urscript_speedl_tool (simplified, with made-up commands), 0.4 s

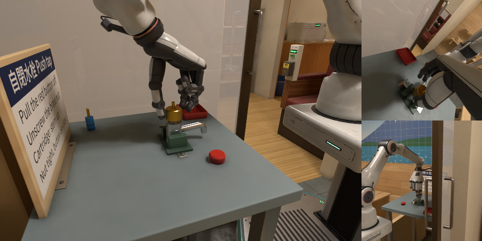R -16 196 537, 1 100 1, 76 -1 65, 60, tips 19 21 177, 34 102 178, 9 103 178, -14 57 94, -31 56 84. Base. Camera 297, 0 40 92, 100 1 0

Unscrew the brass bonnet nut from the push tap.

speedl(in_tool([-0.025, -0.035, 0.003, 0.00, 0.00, 0.00]), a=5)
rq_move(167)
set_thumb([0.005, 0.017, -0.002])
set_index([0.000, 0.000, 0.000])
set_middle([0.000, 0.000, 0.000])
set_ring([0.000, 0.000, 0.000])
set_little([0.000, 0.000, 0.000])
set_base([0.000, 0.000, 0.000])
